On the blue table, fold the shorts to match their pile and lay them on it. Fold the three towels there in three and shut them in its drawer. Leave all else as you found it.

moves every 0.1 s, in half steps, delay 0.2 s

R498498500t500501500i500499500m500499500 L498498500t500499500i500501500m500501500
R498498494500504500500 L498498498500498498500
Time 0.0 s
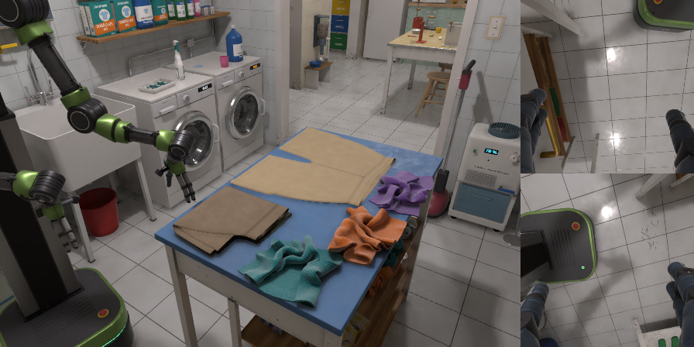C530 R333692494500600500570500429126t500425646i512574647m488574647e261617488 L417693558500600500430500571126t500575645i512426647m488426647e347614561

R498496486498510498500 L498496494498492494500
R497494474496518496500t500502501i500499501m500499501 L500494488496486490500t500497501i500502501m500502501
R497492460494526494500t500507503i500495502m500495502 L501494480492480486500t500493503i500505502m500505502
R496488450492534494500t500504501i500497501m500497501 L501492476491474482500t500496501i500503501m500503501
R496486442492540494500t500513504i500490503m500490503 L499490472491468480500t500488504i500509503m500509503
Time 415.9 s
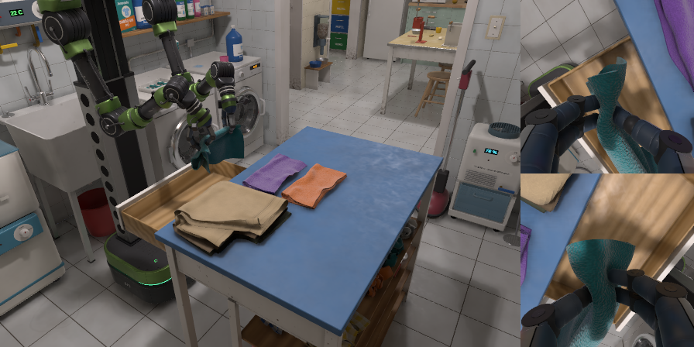C530 R439653572496600504400496499004t500488643i512509643m488511644e355637602 L463653608496600503535504406005t500510642i512488645m488488645e410637681

B494481500
B497490500
hold
hold
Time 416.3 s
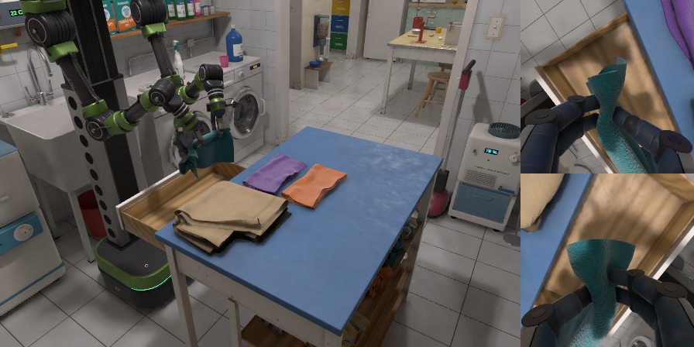C530 R430653565496600504400496499004t500488643i512509643m488511644e345637593 L454653600496600503535504406005t500510642i512488645m488488645e399637673

hold
hold
hold
hold
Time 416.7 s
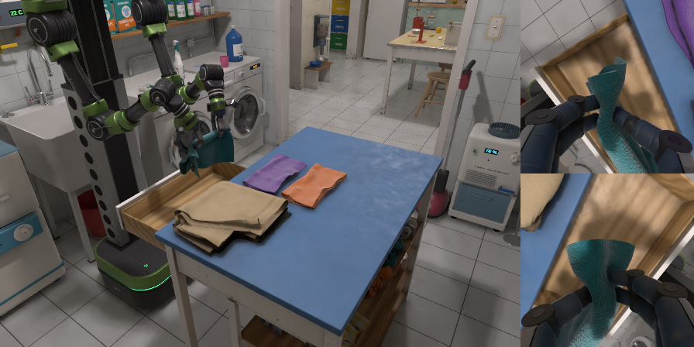C530 R431653566496600503400496499004t500488643i512509643m488511644e344637593 L455653601496600503535504406005t500510642i512488645m488488645e399637673

hold
hold
hold
R498498501 L498498501
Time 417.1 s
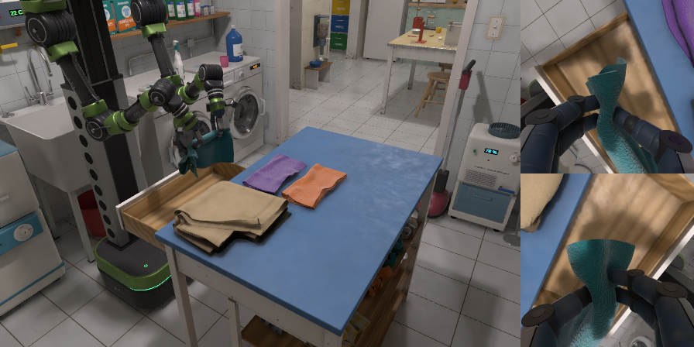C530 R430653566496600504400496499004t500488643i512509643m488511644e344637593 L454653601496600503535504406005t500510642i512488645m488488645e399637673

R498498501 L498498501
R494498502 L497498502
R487498506 L490500510
R475500513 L478500518
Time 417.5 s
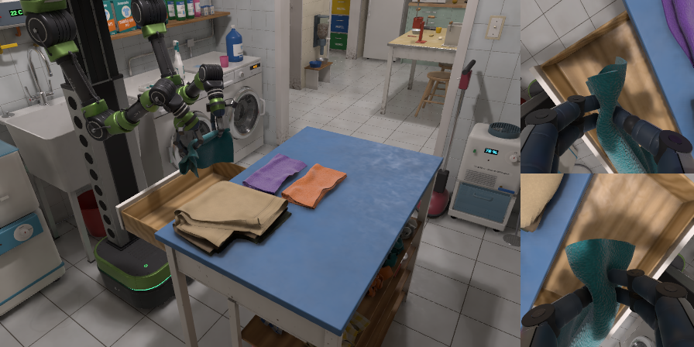C530 R430653566496600503400496499004t500488642i512509643m488511644e344637593 L454653601496600503535504406005t500510642i512488645m488488645e399637672

R460504523 L462504529
R446506530 L449508535
R436512537 L439514542500502500500
R433516540500498500500 L435518543
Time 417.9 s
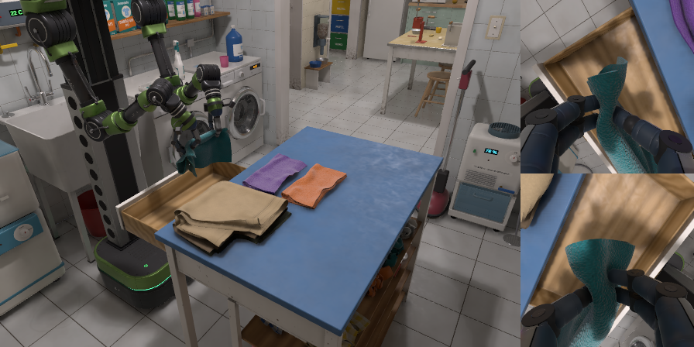C530 R426654569496600503400496499004t500488642i512509643m488511644e339638595 L450654604496600503535504406005t500510642i512488645m488488645e395639676

R433522540 L436522545
R436524537 L441526541
R442528533 L446528538
R447530529 L451532534500502500500
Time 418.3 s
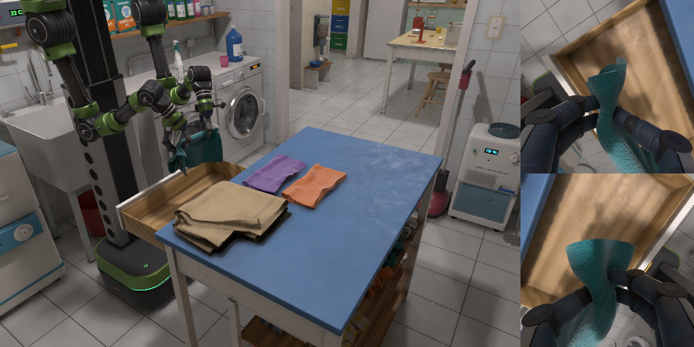C530 R416657575496600503400496498004t500488642i512509643m488511644e331641599 L440657609497600503534504406005t500510642i512488645m488488645e389641682

R456532524 L458534531
R463534521 L467536526
R473536514 L477538519
R480538509500498500500 L485540513
